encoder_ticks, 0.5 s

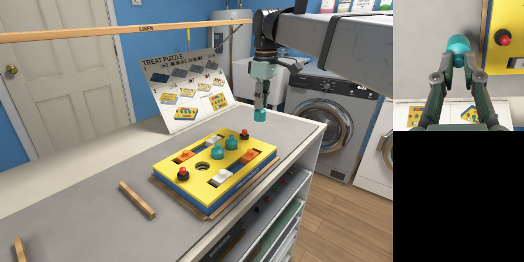R joints 36 95 154 154 0 -95 -35, 671 -447 143, 0 0 -100, 1 100 0, 14. Torso joints 668. Camera 355 143 387, 64 -61 -46, -71 -71 -4
2454,3134,154,154,2046,964,1645,14,668

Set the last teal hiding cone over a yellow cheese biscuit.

2357,3159,123,123,2049,938,1742,0,668
